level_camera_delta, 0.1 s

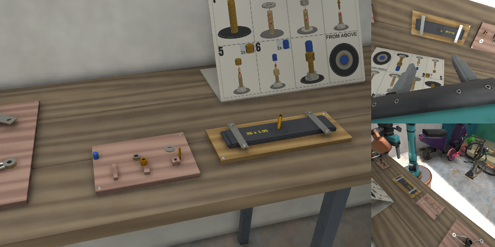R 222 186 717, -2 100 3, -77 0 -64, 75. Camera 504, -1 57 82, 100 1 0

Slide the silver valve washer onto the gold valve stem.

R470540477511487511471
